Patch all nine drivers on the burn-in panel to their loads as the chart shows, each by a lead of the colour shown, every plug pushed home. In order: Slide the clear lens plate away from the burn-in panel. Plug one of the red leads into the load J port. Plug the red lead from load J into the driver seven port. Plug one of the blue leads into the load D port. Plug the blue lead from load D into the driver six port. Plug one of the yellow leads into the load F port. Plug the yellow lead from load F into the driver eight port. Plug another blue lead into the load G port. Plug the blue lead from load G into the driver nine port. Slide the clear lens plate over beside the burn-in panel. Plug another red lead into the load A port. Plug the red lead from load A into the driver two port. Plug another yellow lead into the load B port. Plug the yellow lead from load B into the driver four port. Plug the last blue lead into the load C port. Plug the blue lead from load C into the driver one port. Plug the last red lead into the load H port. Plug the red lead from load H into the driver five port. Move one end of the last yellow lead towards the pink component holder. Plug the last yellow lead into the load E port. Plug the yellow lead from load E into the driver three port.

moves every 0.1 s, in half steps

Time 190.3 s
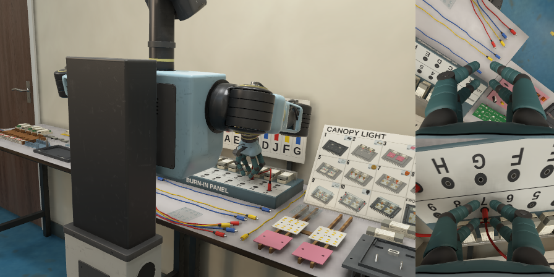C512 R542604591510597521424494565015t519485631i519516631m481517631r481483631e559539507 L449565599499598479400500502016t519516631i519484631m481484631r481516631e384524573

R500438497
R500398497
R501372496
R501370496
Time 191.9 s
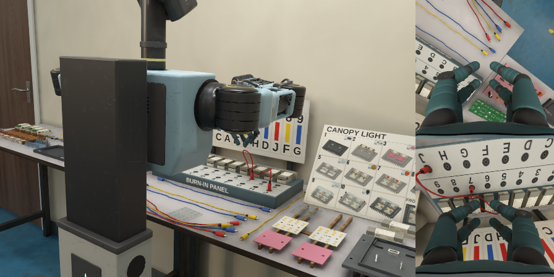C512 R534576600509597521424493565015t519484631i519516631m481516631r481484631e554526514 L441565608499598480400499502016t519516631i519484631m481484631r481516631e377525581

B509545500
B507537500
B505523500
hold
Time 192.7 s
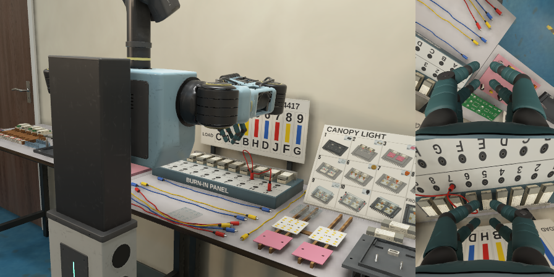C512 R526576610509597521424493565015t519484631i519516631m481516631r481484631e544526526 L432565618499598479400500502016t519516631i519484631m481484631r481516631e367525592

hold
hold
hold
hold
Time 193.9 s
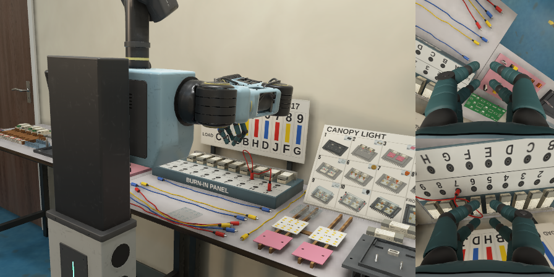C512 R527577603508598518424494564015t519484631i519516631m481516631r481484631e549527522 L435567617498598481400500509016t519516631i519484631m481484631r481516631e368525593

R541518352481494509500 L565542465511540495500
R545520340481494509500e587514390 L570546462511542495500
R544520334479494509500e577508388 L573548461511544495500
R545520332479494509500 L573548461511544495500
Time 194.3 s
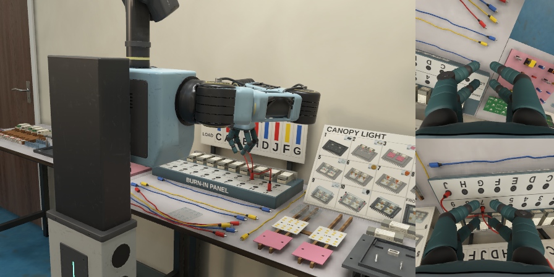C512 R534580578503599510422496562015t519484631i519516631m481516631r481484631e563529505 L447575611497599487405501532016t519516631i519484631m481484631r481516631e374526597

R545522332477494511500 L571548463511544495500
R544524337477494511500 L570550465511542495500
R541536359480494508500 L566558471511538495500e555516523
R535554387483494507500 L556574481508530496500e549518518
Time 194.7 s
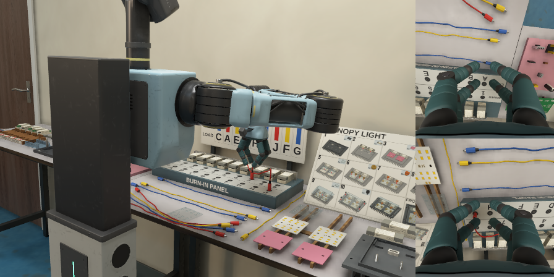C512 R541585554499600500420499559015t519484631i519516631m481516631r481484631e571531485 L458584606496600494415500553016t519516631i519484631m481484631r481516631e382530601

R528582431 L542592496505520496500
R521604471 L529610508
R514610498 L518614516
R510606507 L511610515501502498500
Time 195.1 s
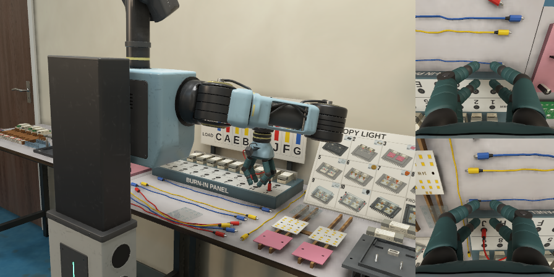C512 R544600549496600496419499558015t519484631i519516631m481516631r481484631e572536479 L463600608496600495419500558016t519516631i519484631m481484631r481516631e389534603

R505592506 L505594511
R502578501 L501578506
R501566498 L499566502
R500558497 L498558499
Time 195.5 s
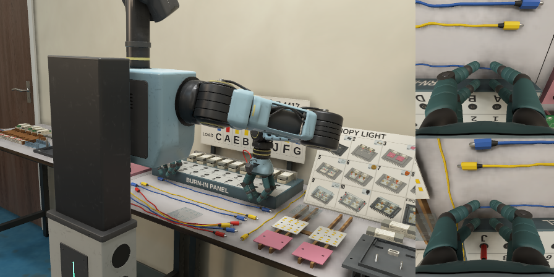C512 R545612549497600496419500558015t519484631i519516631m481516631r481484631e571541480 L464612609497600495419500559016t519516631i519484631m481484631r481516631e391539603

R498548499 L498548499
R498536499 L497536498
R495522494e499502504 L495522494
R492510487 L491510489
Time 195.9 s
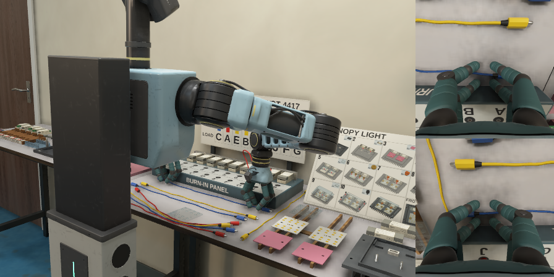C512 R544619549497600496419500558015t519484631i519516631m481516631r481484631e570544481 L463619608497600495419500559016t519516631i519484631m481484631r481516631e392542603

R487502481 L486502478e488494499
R481500471 L480498470
R477498466 L474498464
R474498464 L473498463
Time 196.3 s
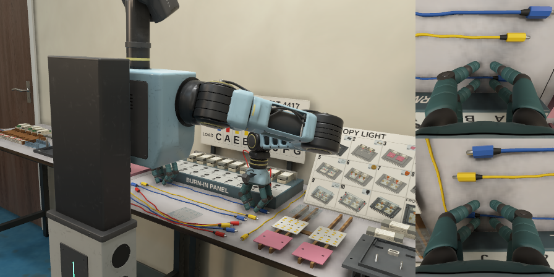C512 R542619546497600496419500558015t519484631i519516631m481516631r481484631e571543479 L461619605497600496419500559016t519516631i519484631m481484631r481516631e389541602

R474490464 L473492463
R476480465 L473480463
R478452469 L476452465
R480424473 L480424470
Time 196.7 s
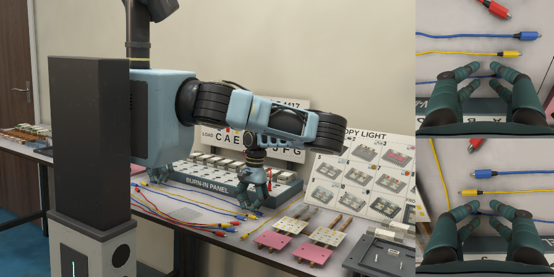C512 R538615540497600497419500558015t519484631i519516631m481516631r481484631e571542475 L456615599497600496419500559016t519516631i519484631m481484631r481516631e384540601

R483400475 L483400475
R486390478 L485388479
R489402482 L487400483
R492422487 L489422487
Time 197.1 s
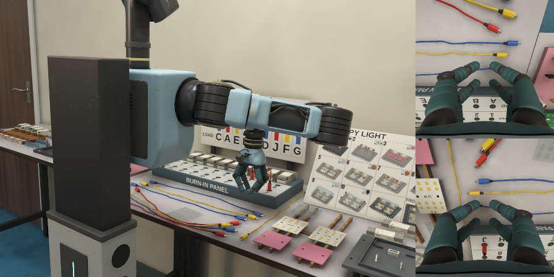C512 R536599537497600497419499558015t519484631i519516631m481516631r481484631e572537471 L454599595498600496419500558016t519516631i519484631m481484631r481516631e380535600

R493452493 L493452493
hold
R498490499 L500490497
hold
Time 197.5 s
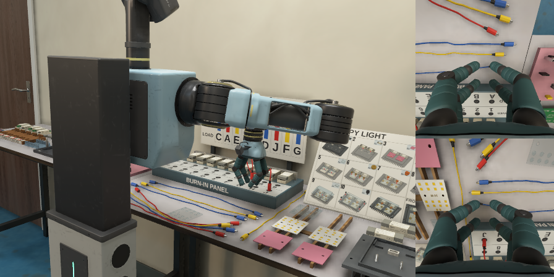C512 R535595536497600496419500558015t519484631i519516631m481516631r481484631e573535471 L453594595497600496419500558016t519516631i519484631m481484631r481516631e379533600

R500498497
hold
R489498505498504503500 L494494501500498500500
R472494522495512511500 L488486506500492500500
R442490547490526520500e495504565 L477474515497484500500
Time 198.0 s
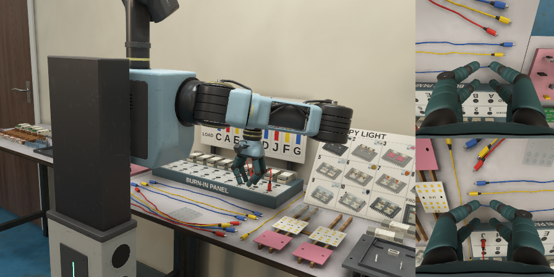C512 R533594538494600495421498561015t519484631i519516631m481516631r481484631e573535472 L453593595497600495418500557016t519516631i519484631m481484631r481516631e378533599

R410484573486540532500 L464460526493474503500
R386480593482550541500 L454448533490468503500
R372478605478556548500 L446440537490464503500
R366476610478560551500 L445436539490464503500
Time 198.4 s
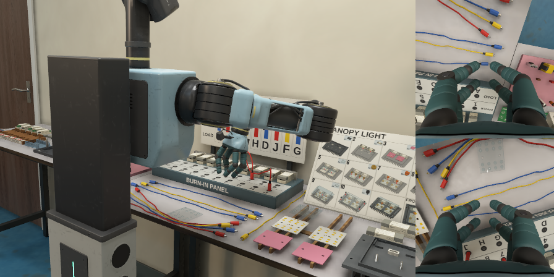C512 R516591552470595489441491580015t519484631i519516631m481516631r481484631e569538489 L446585601497599490409501542016t519516631i519484631m481484631r481516631e372530596

R364476612478562551500e449532604 L445436539492462504500
R367476611480562552500 L445436539492462504500
R367478611480562552500 L445436539492462504500
R370478611480562552500 L445436539489462505500
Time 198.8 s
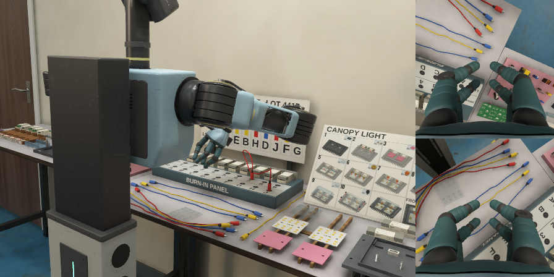C512 R494588570443582492474491596015t519484631i519516631m481516631r481484631e561543505 L437575607498599485402501522016t519516631i519484631m481484631r481516631e366527592

R372480608480562552500 L446436540489464505500
R385482597482558549500e442540549 L451442536492466504500
R408486579486548539500 L462454529495472504500
R437490553490534527500 L474468518496482502500
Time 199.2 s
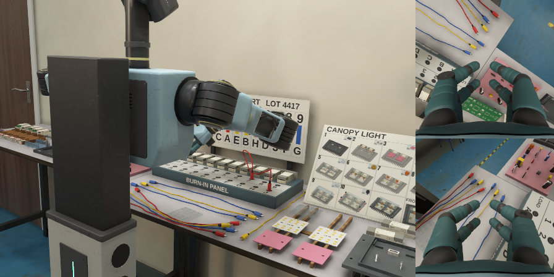C512 R477585585425567502501498600015t519484631i519516631m481516631r481484631e551550514 L430567613500598481400501506016t519516631i519484631m481484631r481516631e363525589

R467494528495520516500 L487482508
R487496511 L494492501499496502500
hold
hold
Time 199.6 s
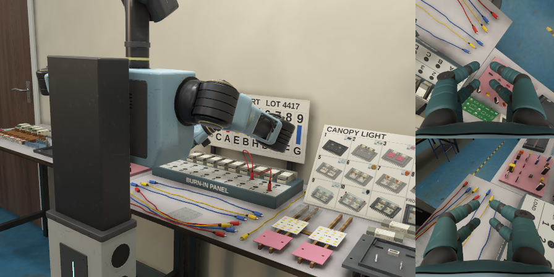C512 R473584589421561507510501600015t519484631i519516631m481516631r481484631e549551515 L428565614500598479400500501016t519516631i519484631m481484631r481516631e362525589

hold
R490512503504510505500 L500498497
R480526510507520515500
R466550520512536528500
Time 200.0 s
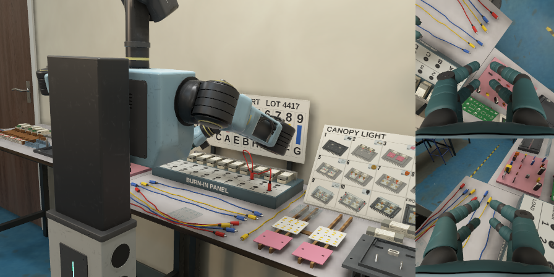C512 R471586590419558513516499599015t519484631i519516631m481516631r481484631e549553514 L428565614500598479400500501016t519516631i519484631m481484631r481516631e362525589

R454568529516550539500
R446582533519558546500
R443588535519560546500
R448590531517552542500
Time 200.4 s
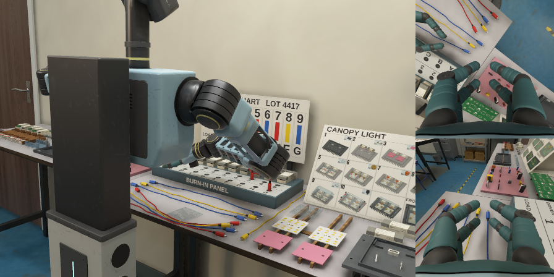C512 R462598596416536541544498590015t519484631i519516631m481516631r481484631e544568506 L428565614500598479400500501016t519516631i519484631m481484631r481516631e362525589

R456590527514540532500
R467580518509524521500
R477564511506514512500
R486540505
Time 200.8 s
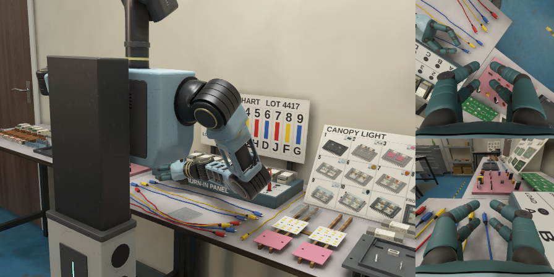C512 R457609600419524553555500584015t519484631i519516631m481516631r481484631e531581501 L428565614500598479400500501016t519516631i519484631m481484631r481516631e362525589

hold
hold
hold
hold
hold
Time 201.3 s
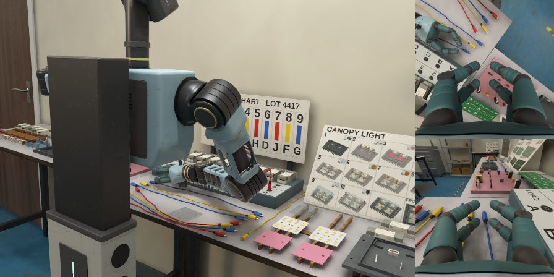C512 R457612600419523555556500583015t519484631i519516631m481516631r481484631e528582501 L428565614500598479400500501016t519516631i519484631m481484631r481516631e362525589

R499508502500496500500
R495516506500492500500
R493526510500488500500
R491530509500486500500
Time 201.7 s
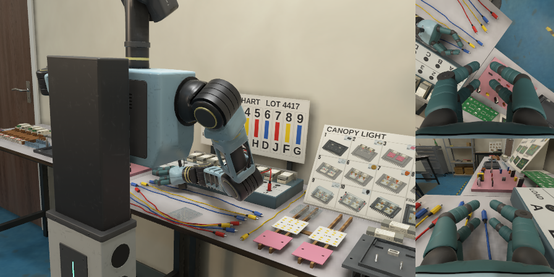C512 R456615602417523551552500585015t519484631i519516631m481516631r481484631e526582503 L428565614500598479400500501016t519516631i519484631m481484631r481516631e362525589

R495528506
R496522502t500504500i500495500m500496500r500505500
hold
R500508497500500500500t500504500i500494500m500496500r500505500
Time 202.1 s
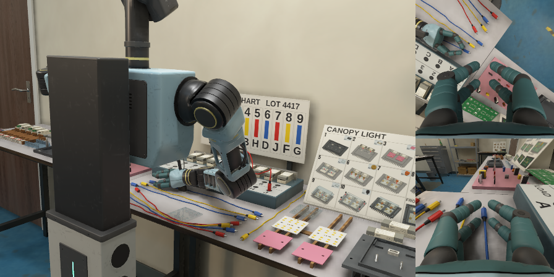C512 R455617602415522548549500587008t519488631i519512631m481514631r481486631e522582505 L428565614500598480400500501016t519516631i519484631m481484631r481516631e362525589

Rt500504500i500494500m500496500r500506500
Rt500504501i500494500m500495500
Rt500504501i500494500m500495500r500507500
Rt500505500m500494500r500507499
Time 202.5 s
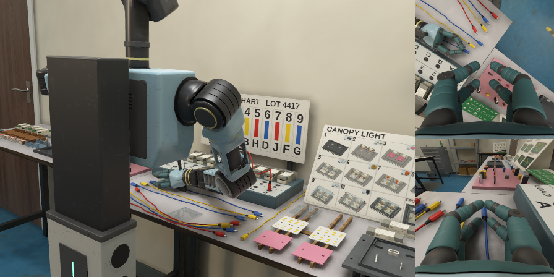C512 R455617602415522548549500587000t519492632i519507631m481512632r481487632e521582506 L428565614500598479400500501016t519516631i519484631m481484631r481516631e363525589

Rm500494500r500508499
R501506498m500493499r500508498
R500500500t500505498i500492497m500494497r500509496
R501488498500500497500m500494497r500509496
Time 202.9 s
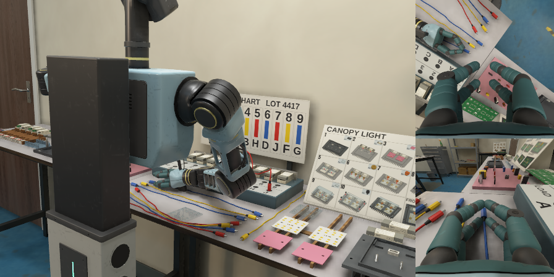C512 R455617602415522548549500587000t519494632i519506632m481508632r481489632e521582506 L428565614500598479400500501016t519516631i519484631m481484631r481516631e363525589

R508466499499494494500t500513493i500479489m500482490r500522489e536482509
R521438495497486488500t500522487i500468478m500470480r500533479
R544408490495470476500t500525484i500463472m500465474r500538473
R566390484491458464500i500464472r500537473
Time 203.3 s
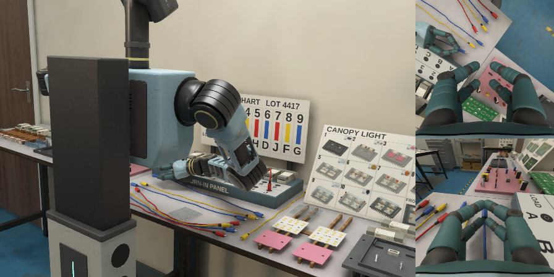C512 R459608602413530540541498591000t519495631i519505632m481508631r481491632e529578508 L428565614500598479400500501016t519516631i519484631m481484631r481516631e362525589

R583380481489446455500
R591376480486442451500m500465475
R587388482488444445500
R578402485495448439500
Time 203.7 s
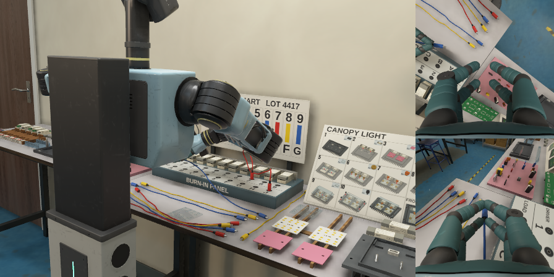C512 R472591599417555512512497599000t519495630i519505632m481507631r481491632e541560517 L428565614500598479400500501016t519516631i519484631m481484631r481516631e362525589

R563428491503454435500
R551448498511458431500e487390552
R543464499515460429500
R540472502518462427500
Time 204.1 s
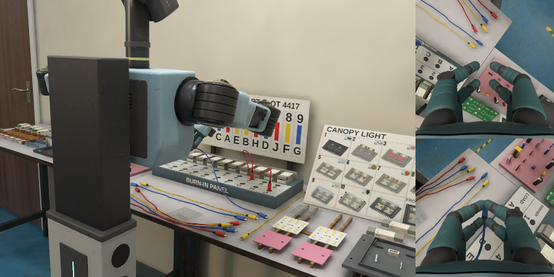C512 R481583598441581499487492599000t519495630i519505632m481507631r481491632e540542526 L428565614500598479400500501016t519516631i519484631m481484631r481516631e362525589

R540476502518464427500
R540478502520464428500
R542480501520464428500
R542482501520464428500
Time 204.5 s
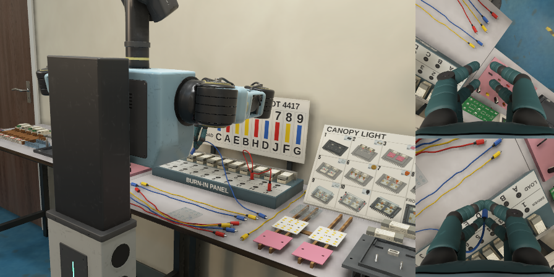C512 R488580599477597501464491593000t519495630i519505632m481507631r481491632e537531530 L428565614500598479400500501016t519516631i519484631m481484631r481516631e362525589

R543486502519466430500
R543492502518468434500
R540512507516472445500e479470509
R535532510512480459500e483486507
